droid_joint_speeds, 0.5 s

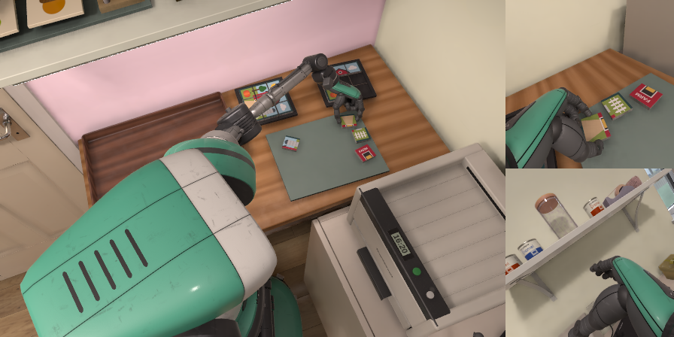R joints 13 9 3 134 26 -52 66, 518 -148 378, 60 78 -15, 79 -56 26, 96, tips 15 -12 123, 21 106 124, 4 106 125, -13 107 122, -28 104 102. L joints 11 50 24 53 82 -74 -37, 418 592 25, 2 -44 -90, -100 -5 0, 27, tips 15 -16 124, 15 -74 125, 7 -43 71, -10 -40 63, -21 -39 57. Torso joints 325. Base. Camera 152 -181 1096, -4 50 -87, 100 -4 -7

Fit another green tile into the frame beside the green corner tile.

[0.00, 0.00, 0.00, 0.00, 0.00, 0.00, 0.00, 0.00, 0.000, 0.000, 0.000, 0.000, 0.000, 0.000, 0.000, 0.000, 0.000, 0.000, 0.000, 0.000, 0.000, 0.000, 0.000, -0.24, -0.01, 0.17, 0.35, -0.02, 0.02, 0.29, 0.87, 0.000, 0.000, 0.000, 0.000, 0.000, 0.000, 0.000, 0.000, -0.008, 0.000, -0.002, -0.007, -0.001, -0.002, -0.007, 0.000, 0.000, 0.000, 0.000]
